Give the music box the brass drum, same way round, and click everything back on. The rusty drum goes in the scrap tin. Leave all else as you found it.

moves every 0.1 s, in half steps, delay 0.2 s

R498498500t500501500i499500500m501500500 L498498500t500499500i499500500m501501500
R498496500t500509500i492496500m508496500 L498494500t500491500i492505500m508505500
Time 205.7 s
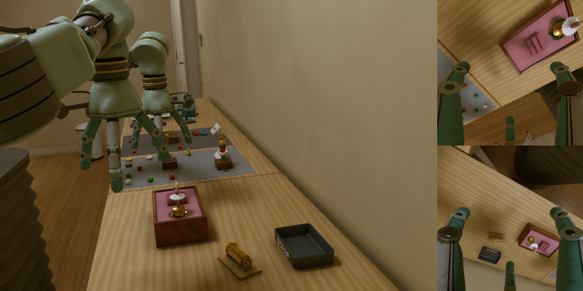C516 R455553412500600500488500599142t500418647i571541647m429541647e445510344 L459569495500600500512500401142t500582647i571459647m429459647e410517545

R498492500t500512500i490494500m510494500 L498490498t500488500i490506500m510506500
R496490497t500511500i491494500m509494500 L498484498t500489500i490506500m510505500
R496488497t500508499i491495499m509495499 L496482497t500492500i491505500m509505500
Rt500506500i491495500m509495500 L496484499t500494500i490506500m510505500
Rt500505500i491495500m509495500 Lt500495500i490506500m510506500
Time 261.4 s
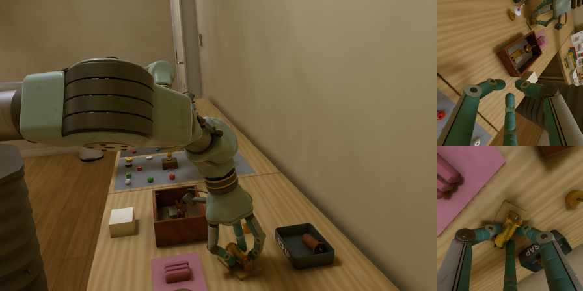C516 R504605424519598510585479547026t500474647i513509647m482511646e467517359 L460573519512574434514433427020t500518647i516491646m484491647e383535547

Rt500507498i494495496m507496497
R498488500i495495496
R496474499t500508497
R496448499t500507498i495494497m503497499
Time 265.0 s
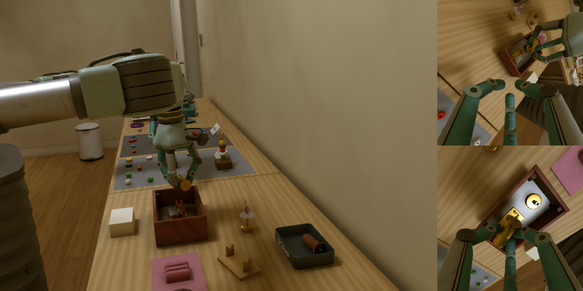C516 R469586475501600501407501464018t500474647i509507646m488508644e468518404 L460573519512574434514433427020t500518647i516491646m484491647e383535547

R493516507
R496510501502508500500
hold
R498502500
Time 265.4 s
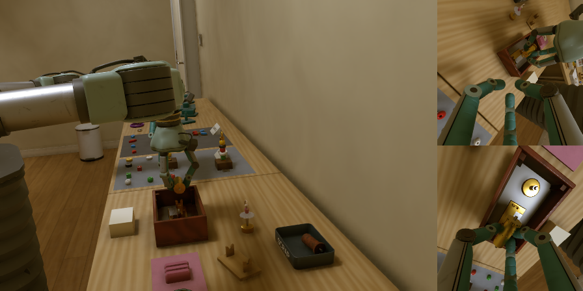C516 R467589478500600500402500482018t500474647i509507646m488508644e467521408 L460573519512574434514433427020t500518647i516491646m484491647e383535547

hold
Rt500508497i498493498m500498500
hold
hold
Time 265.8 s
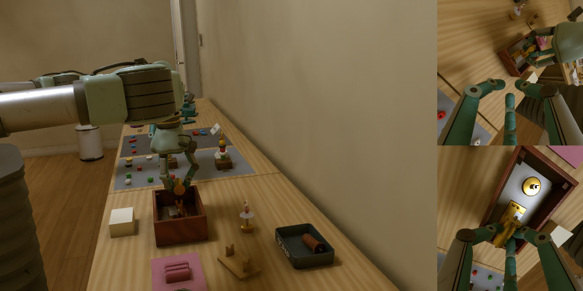C516 R467590479500600501401501483018t500474647i509507646m488508645e467522408 L460573519512574434514433427020t500518647i516491646m484491647e383535547

hold
hold
R499498496
hold
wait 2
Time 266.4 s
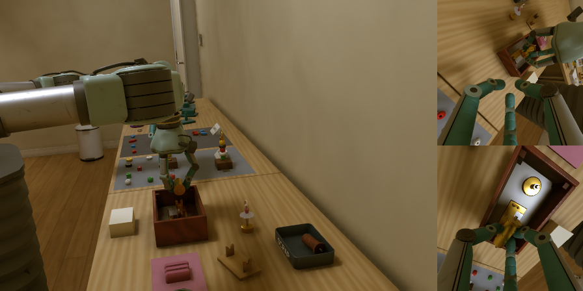C516 R467590479500600501401501483019t500475647i509507646m488508645e467522408 L460573519512574434514433427020t500518647i516491646m484491647e383535547

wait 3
R498496498
hold
hold
R497512495506498489500
R495526495512498480500
R491542492517496471500
R491544492520496469500
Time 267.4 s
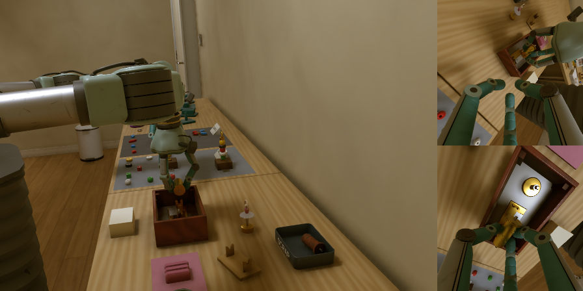C516 R467590478503600502402503483019t500475647i509507646m488508645e468523406 L460573519512574434514433427020t500518647i516491646m484491647e383535547

R493542493516496476500
R495534493
R498522489
R500512488500500498500
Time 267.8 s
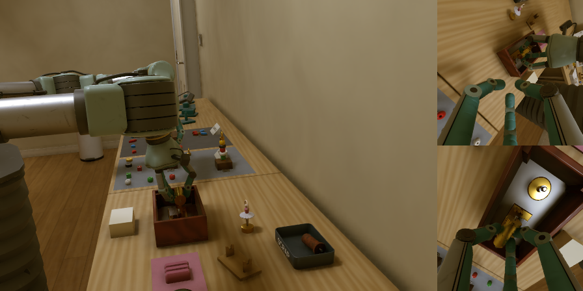C516 R467597478518598511404519482019t500475647i509507646m488508645e469527402 L460573519512574434514433427020t500518647i516491646m484491647e383535547

R500504490494500499500
R499504494490500498500m499497499
R498502498486502498500
R498504500486502498500
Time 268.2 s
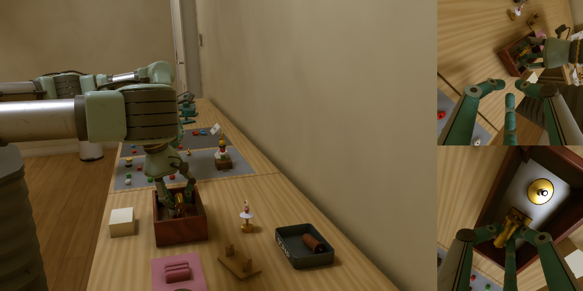C516 R467600476519598511404521481018t500474647i508507646m488508645e469528402 L460573519512574434514433427020t500518647i516491646m484491647e383535547

R498508500488502498500
R498512500
R498510500494500499500
hold
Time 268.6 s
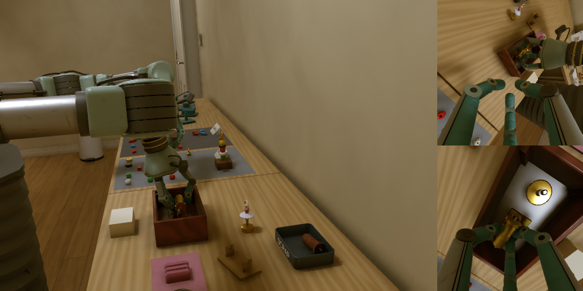C516 R467601477520598504404521481019t500474647i508507646m487507644e468527407 L460573519512574434514433427020t500518647i516491646m484491647e383535547

hold
R498498498500500500500
hold
hold
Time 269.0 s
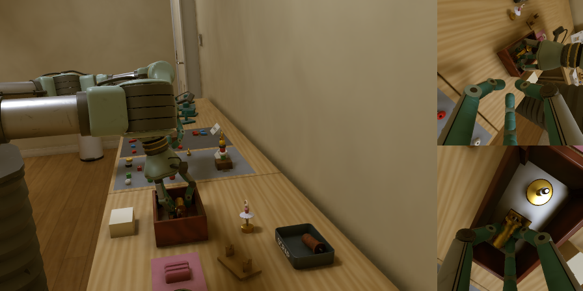C516 R467603477520598502404520480019t500474647i508507646m487507644e467528408 L460573519512574434514433427020t500518647i516491646m484491647e383535547

Rt500504499i500497500m500499500
Rt500499500i500500501m501500500
Rt500498500i501501500m499501500
Rt500498500i503501500m497501500
Rt500497499i504502499m496502500
Rt500496499i510505500m493504501
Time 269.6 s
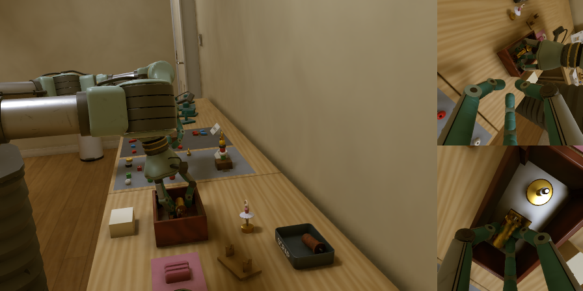C516 R467603477520598502404520480021t500472647i508508646m487508644e467528408 L460573519512574434514433427020t500518647i516491646m484491647e383535547

Rt500498499i516507500m493504501
Rt500502500i517507501m491505502
R496490499t500504500i515507501m492505502
R492476499t500504500i512506502m492505503
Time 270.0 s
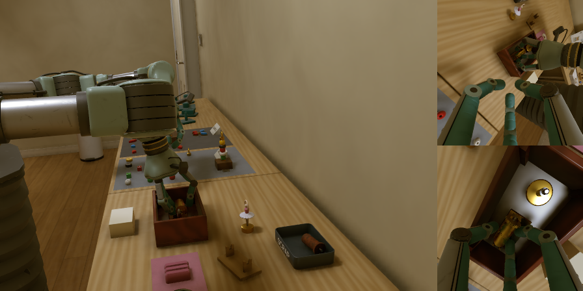C516 R467602477520598503404520480033t500469646i518511645m482510644e467527408 L460573519512574434514433427020t500518647i516491646m484491647e383535547

R488458498m493505503
R488440498i498499501m498502501
R492432499499502508500i494497500m502499499
R504432503497504520500i493497500m503498499
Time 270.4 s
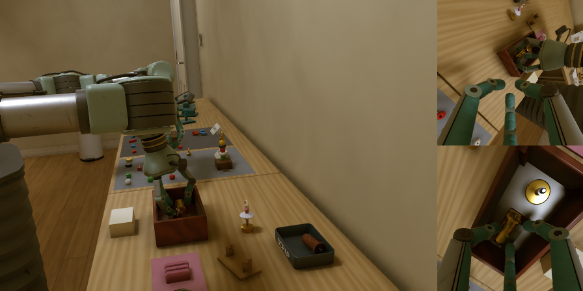C516 R466599477520598502404520480046t500473646i531517646m473515647e467524408 L460573519512574434514433427020t500518647i516491646m484491647e383535547

R511446508497504530500
R513464508497504530500i498499500
R509482508498502526500
R506492503499502516500
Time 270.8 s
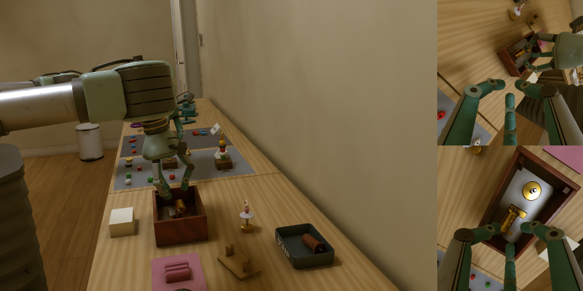C516 R466589477510599501402510482039t500473646i524514647m476514647e467520407 L460573519512574434514433427020t500518647i516491646m484491647e383535547

R502496500500502510500
hold
hold
hold
